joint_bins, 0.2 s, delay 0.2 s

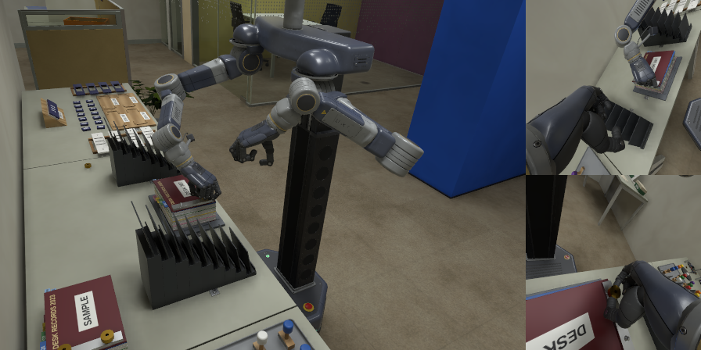R joints 7 69 -95 71 108 -68 -79, 365 87 97, 0 0 -100, -70 71 0, 10, tips 17 29 107, 18 63 108, 6 46 62, -10 43 56, -22 42 51. L joints 105 75 -65 128 103 -83 -13, 313 293 317, 0 -1 -100, -81 59 0, 23, tips 17 -20 106, 17 -73 108, 6 -43 74, -10 -40 66, -21 -39 60. Torso joints 626. Base. Camera 745 1070 795, -45 -74 -49, -87 48 6

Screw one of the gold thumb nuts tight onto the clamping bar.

144 128 118 152 112 161 180 0 128 129 128 128 128 128 128 128 128 128 128 128 128 128 128 128 128 128 128 128 128 128 61 128 128 128 128 128 128 128 128 128 128 128 128 128 128 128 128 128 128 128
